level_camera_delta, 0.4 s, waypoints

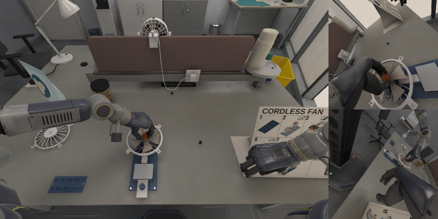R 302 489 159, 0 100 0, -100 0 0, 34, tips 15 22 125, 24 71 125, 6 71 125, -10 40 66, -21 39 60. L -86 526 323, 0 100 0, -94 0 -34, 16, tips 16 -31 124, 24 -64 125, 6 -62 124, -10 -42 56, -22 -41 51. Base. Head 0 48. Camera 622, 0 74 67, 100 0 0

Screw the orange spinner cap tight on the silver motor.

R500500500500500500499t500501500m500500500r500500500l501500500 L501499500499573499485t500486496i499508498m500507497r500501500l500500500 B500500500 E499500
